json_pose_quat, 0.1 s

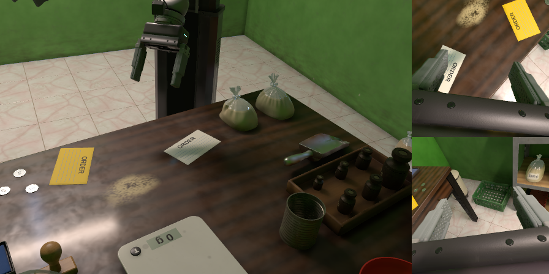R 262 -342 224, 91 -18 -37, -23 -97 -8, 94. L 443 142 159, 63 3 -77, -8 -99 -11, 94. Camera 1174 483 568, -79 -23 -58, -32 95 6
{"right": {"position": [0.262, -0.342, 0.224], "rotation": [0.031, 0.819, -0.118, 0.561], "gripper": 0.094}, "left": {"position": [0.443, 0.142, 0.159], "rotation": [0.036, -0.940, 0.056, -0.334], "gripper": 0.094}}

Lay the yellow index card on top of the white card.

{"right": {"rotation": [0.031, 0.818, -0.117, 0.562]}, "left": {"position": [0.465, 0.117, 0.153], "rotation": [0.042, -0.942, 0.026, -0.333]}}
